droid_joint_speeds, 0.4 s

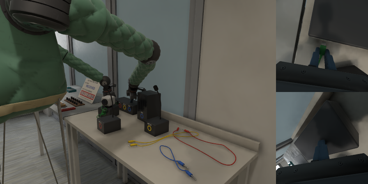R joints 76 -13 -118 49 -86 31 -87, 858 401 90, 25 47 -85, -40 -75 -53, 0. L joints 72 63 -108 88 68 -41 40, 774 548 46, 30 1 -96, 2 -100 0, 16. Torso joints 888. Base. Camera -88 -784 539, 63 74 -24, 76 -65 0

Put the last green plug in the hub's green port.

[-0.01, 0.00, 0.01, -0.02, 0.01, 0.01, -0.02, 1.00, 0.00, -0.01, 0.00, -0.02, 0.02, 0.00, -0.02, 1.00, -0.001, 0.000, 0.000, 0.000]
